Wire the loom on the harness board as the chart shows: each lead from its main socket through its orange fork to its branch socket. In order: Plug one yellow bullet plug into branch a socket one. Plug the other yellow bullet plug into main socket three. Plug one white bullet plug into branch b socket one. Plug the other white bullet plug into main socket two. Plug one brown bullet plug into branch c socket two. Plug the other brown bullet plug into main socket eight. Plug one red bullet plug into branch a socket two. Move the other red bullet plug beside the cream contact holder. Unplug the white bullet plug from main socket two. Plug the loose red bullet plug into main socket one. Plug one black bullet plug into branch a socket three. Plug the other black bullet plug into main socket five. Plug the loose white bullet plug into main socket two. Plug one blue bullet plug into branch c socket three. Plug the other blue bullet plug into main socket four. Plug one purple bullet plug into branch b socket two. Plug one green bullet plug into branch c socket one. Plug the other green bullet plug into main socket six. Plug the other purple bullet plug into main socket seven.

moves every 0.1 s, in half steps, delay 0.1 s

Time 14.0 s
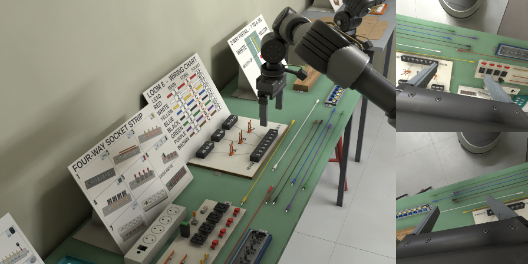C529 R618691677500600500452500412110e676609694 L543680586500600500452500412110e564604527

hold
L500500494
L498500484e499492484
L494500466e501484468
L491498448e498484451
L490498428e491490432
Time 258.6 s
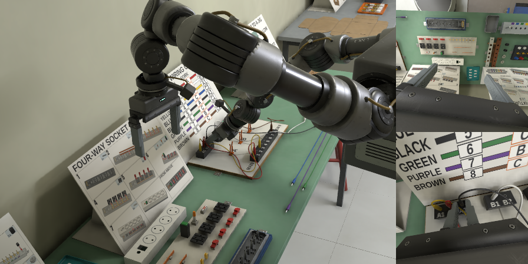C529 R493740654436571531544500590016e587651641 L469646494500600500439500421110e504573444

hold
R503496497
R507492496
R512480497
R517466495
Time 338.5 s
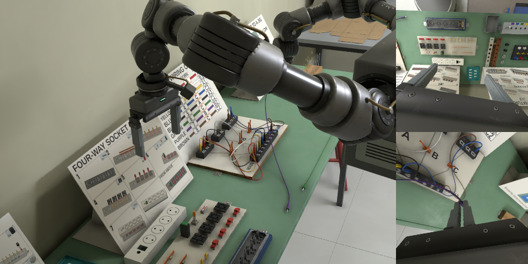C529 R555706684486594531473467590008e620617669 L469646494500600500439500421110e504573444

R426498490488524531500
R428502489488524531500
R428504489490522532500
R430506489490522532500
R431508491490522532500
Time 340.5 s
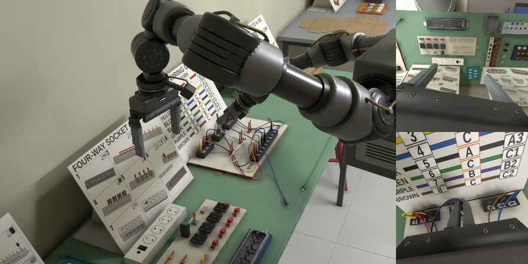C529 R504732677436571531544500590007e605655656 L469646494500600500439500421110e504573444

R500516500
R500514500
R499512498
R501510498
R502510499
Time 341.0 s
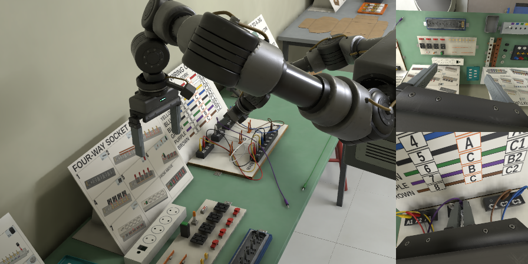C529 R504736677436570531544500590007e605657655 L469646494500600500439500421110e504573444

R502510499
hold
hold
hold
R502514499
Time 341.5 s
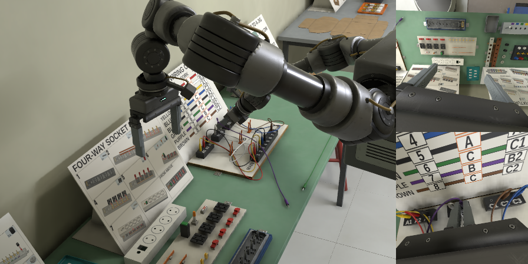C529 R504736677436570531544500590007e605657655 L469646494500600500439500421110e504573444

R502520499499500496500
R502522499
R504526499
R504528499
R504530501496500495500
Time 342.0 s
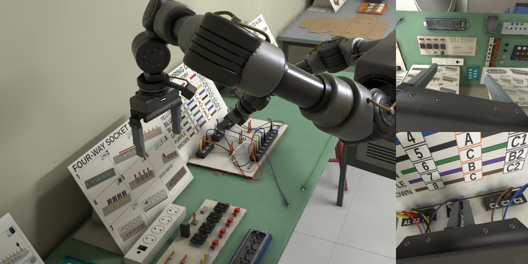C529 R504738677435570532544500590008e604659653 L469646493500600500439500421110e504573444

hold
hold
hold
hold
hold
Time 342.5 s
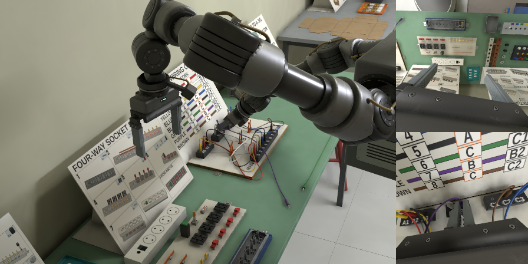C529 R504738677436570531544500590008e604659653 L469646493500600500439500421110e504573444

hold
hold
hold
hold
hold
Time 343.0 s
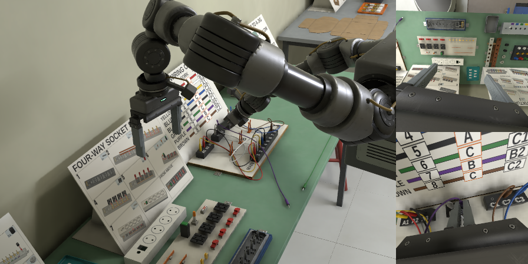C529 R504738677436570531544500590008e604659653 L469646494500600500439500421110e504573444

hold
hold
hold
hold
hold
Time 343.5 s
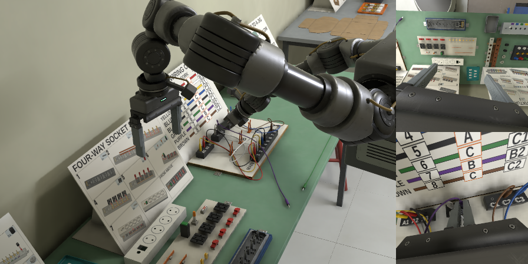C529 R504738677436570531544500590008e604659653 L469646494500600500439500421110e504573444

hold
hold
hold
hold
hold
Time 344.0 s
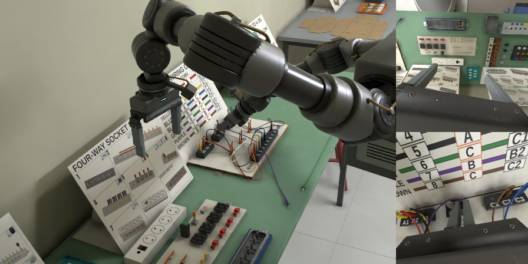C529 R504738677436570531544500590008e604659653 L469646494500600500439500421110e504573444

hold
hold
hold
hold
hold
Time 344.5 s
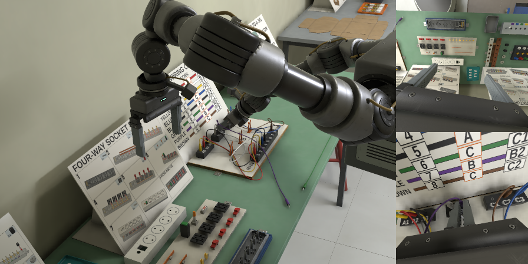C529 R504738677436570531544500590008e604659653 L469646494500600500439500421110e504573444

hold
hold
hold
hold
hold
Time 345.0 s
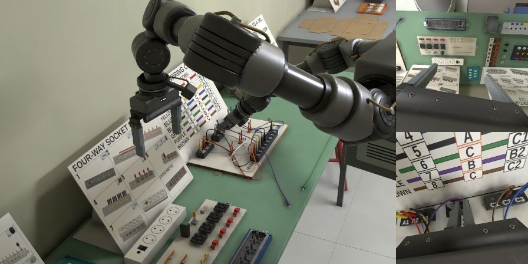C529 R504738677436570531544500590008e604659653 L469646494500600500439500421110e504573444

hold
R504522499
hold
hold
hold
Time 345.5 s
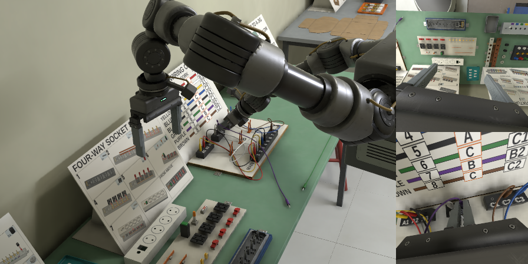C529 R504738677436570531544500590008e604659653 L469646494500600500439500421110e504573444

hold
hold
hold
hold
hold
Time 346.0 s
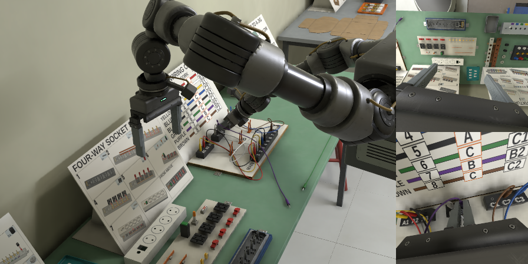C529 R504738677436570531544500590008e604659653 L469646494500600500439500421110e504573444

hold
hold
hold
hold
hold
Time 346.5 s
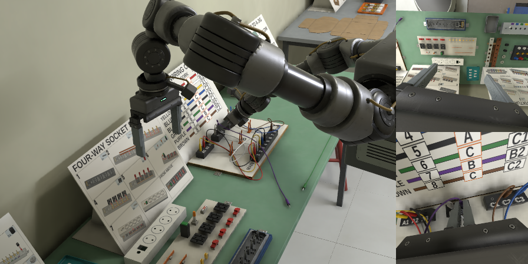C529 R504738677436570531544500590008e604659653 L469646494500600500439500421110e504573444

R502512499
R502502499499498496510
R502500499499498498508
hold
hold
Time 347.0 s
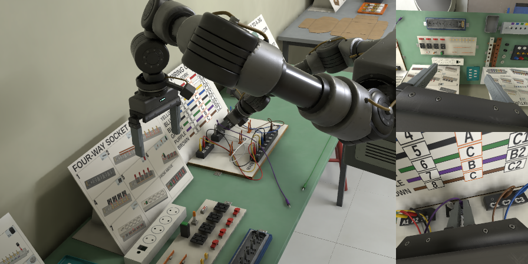C529 R504739677436570531543500590018e604659654 L469646494500600500439500421110e504573444

hold
R501496498
R505490496
R513478494
R517466493
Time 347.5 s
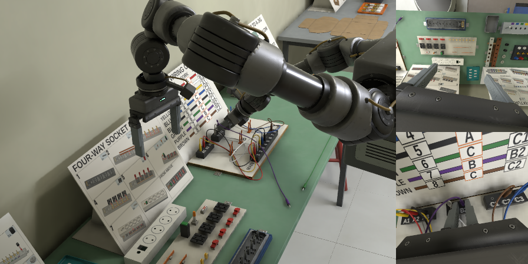C529 R505737676436571531543500590015e606657656 L469646494500600500439500421110e504573444

R523454493
R531448491501496496500
R541446497502494493500
R548450501504490491500
R559456508504486486500
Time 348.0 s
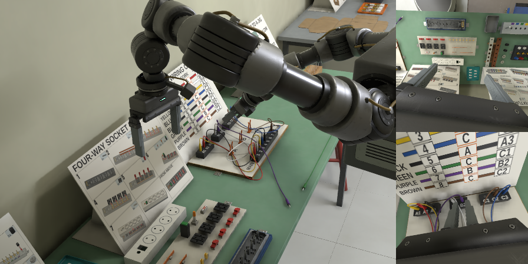C529 R513725674437572530541498591016e615648664 L469646494500600500439500421110e504573444

R566462514505482482500
R574478520506478477500e541450526
R578490525507476475500
R581498529509474473500
R585500530509472473500
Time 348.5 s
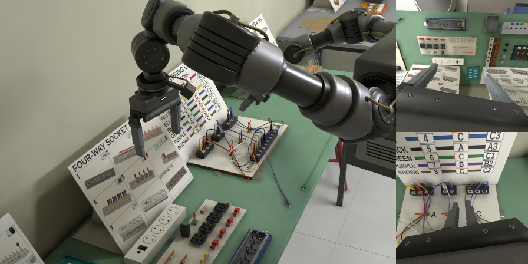C529 R531718679446581524523486596016e627636671 L469646494500600500439500421110e504572444

R585498530509472473500
R585500530509472473500
R585500530509472473500
R585500530509474473500
R585502530509474473500
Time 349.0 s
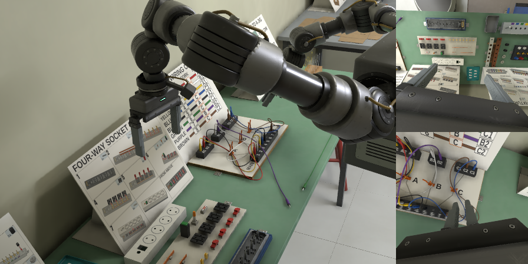C529 R553718687461590520494476597016e637629674 L469646494500600500439500421110e504572444

R584504530511474472500
R585506530511472472500
R586506531509472473500
R586506531509474473500e520480503
R586508531509474473500e521480502
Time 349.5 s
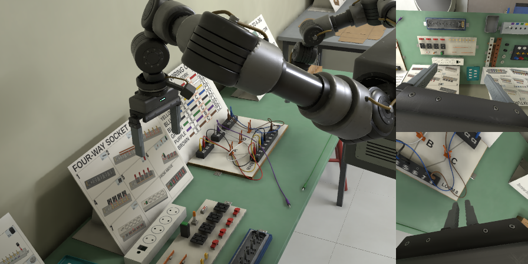C529 R575719694479596520464473589016e644624675 L469646494500600500439500421110e504573444

R584508530509474473500
R584508532509474473500
R584510532511474472500
R587512533511472472500e528508502
R587512533509472473500e532510501
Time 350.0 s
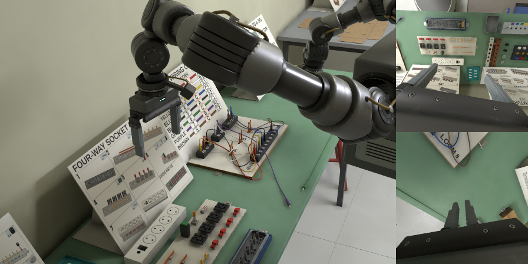C529 R596721703497597526438478575016e651622676 L469646494500600500439500421110e504573444

R584512532509474474500
R582514533509474474500
R582516533511474472500
R579520529509476474500
R572522527508476477500e529520498 Le500498500
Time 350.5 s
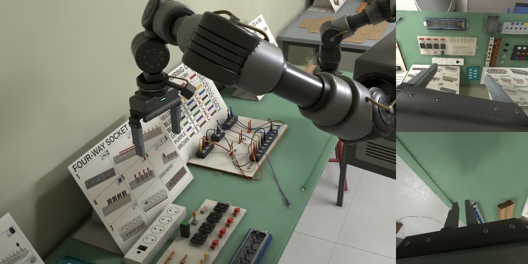C529 R618725711512593535418489557016e658624676 L469646494500600500439500421110e504573444

R559522525507480481500e525520499
R550522521506484484500e516516499
R535520515505488488500
R524516510504492493500
R514514504
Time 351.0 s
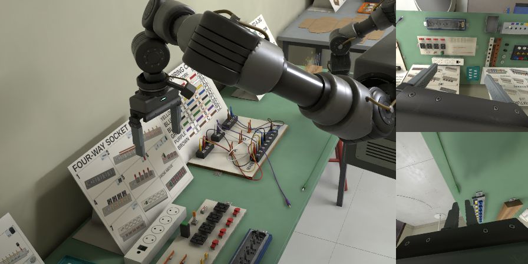C529 R631730717519589542410499543016e662628676 L469646494500600500439500421110e504572444

R506510500
R502506499500500500500
hold
hold
hold
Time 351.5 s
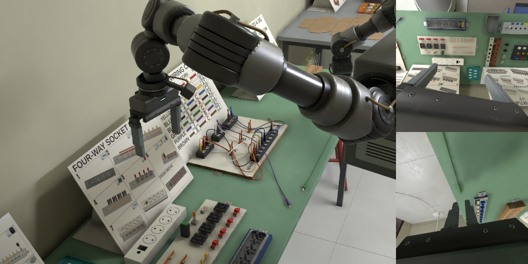C529 R632732717520588542409500542016e662629676 L469646494500600500439500421110e504572444

hold
R500504500503500497500
R501508502507500496500
R502516501515500494500
R502520501521502492500
R504528501524502489500
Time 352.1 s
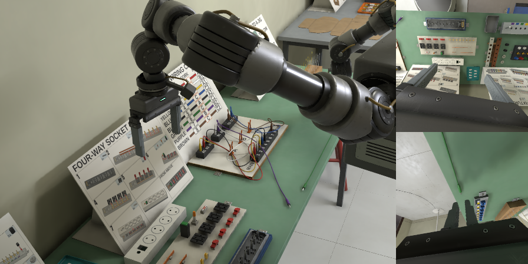C529 R633735717524583550410500543016e658632676 L469646494500600500439500421110e504572444

R503532503525502487500e453546495
R505536505522502490500e462552492
R505536505516502491500e471546492
R506534507511500495500
R504530507
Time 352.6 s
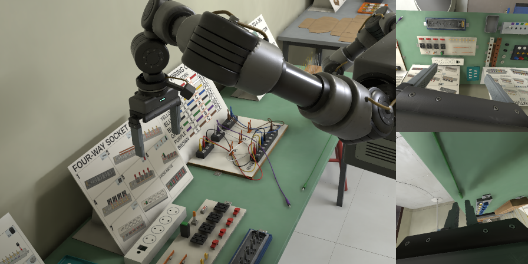C529 R634744718531571563410500544016e648643674 L469646494500600500439500421110e504572444

R504524505502500499500
R501518502
R500512500
R500506500
R500502500
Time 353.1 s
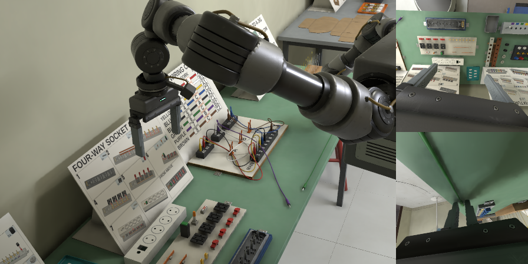C529 R634748719531571563410500544015e647646673 L469646494500600500439500421110e504572444

hold
R502502499500500500485
hold
hold
hold
hold
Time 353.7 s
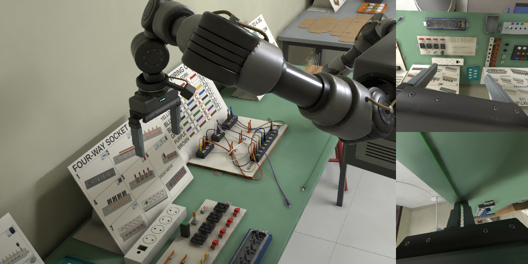C529 R634748719531571564410500544008e647646673 L469646494500600500439500421110e504572444

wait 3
R500496500
R500488500
R494474500499502502500
R485462498498504507500
R469448494497508511500
R455438490496512516500
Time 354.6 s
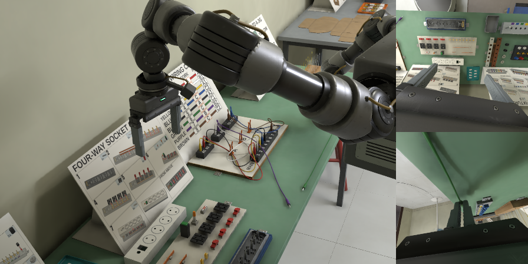C529 R632743719530572562411498546008e649641674 L469646494500600500439500421110e504572444

R440430488493516521500
R429430485491520526500
R418428484489522528500
R416430483489522528500
R414436483490524530500
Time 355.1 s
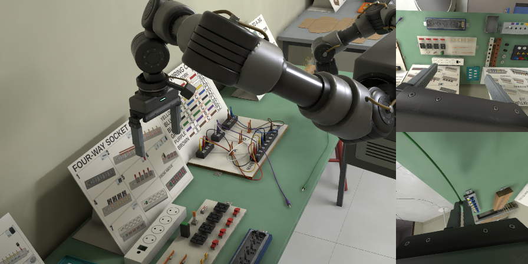C529 R615725715523582552422484560008e647630676 L469646494500600500439500421110e504572444

R416444483488524531500e473458499
R416452483488524531500e468460499
R414458483488522532500e476468496
R418470484490522530500
R418474484490522530500
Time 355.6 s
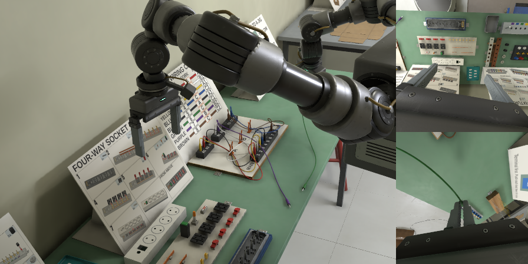C529 R593712711508591540442472577008e640622675 L469646494500600500439500421110e504572444

R418480484490522530500
R418480484488522532500
R418482484488522532500
R420482483490522532500
R418486484490524532500
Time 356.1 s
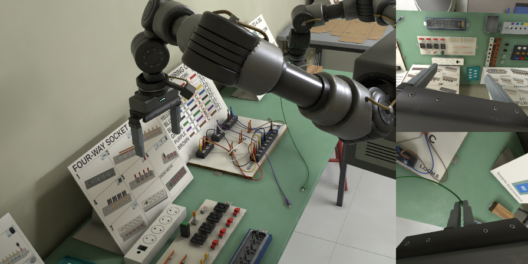C529 R572706706490595531468467589008e635623674 L469646494500600500439500421110e504572444

R418492484490524532500
R422498483490522530500
R422502483490522530500
R420504483488522532500
R420506483488522532500
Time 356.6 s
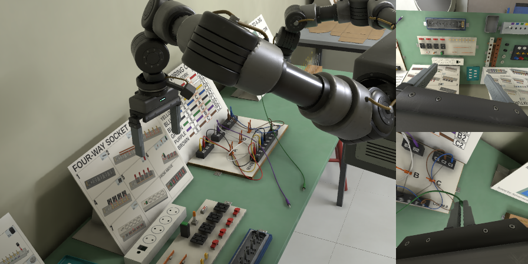C529 R551705702471592527496471596008e629627672 L469646494500600500439500421110e504572444

R422508483490522532500
R422512483490524532500
R422518481490524532500
R422524483490522532500
R424532482490522532500
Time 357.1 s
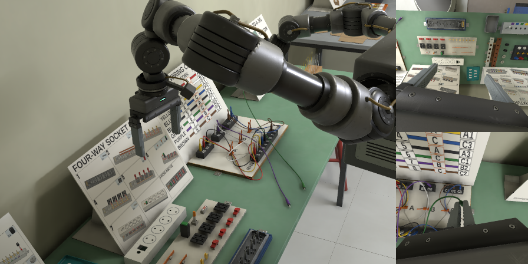C529 R531709697452584526523483596008e623637669 L469646494500600500439500421110e504572444

R429538483490522530500
R437546485493520527500
R449550488494516523500
R464554492497512518500
R476552495497508511500
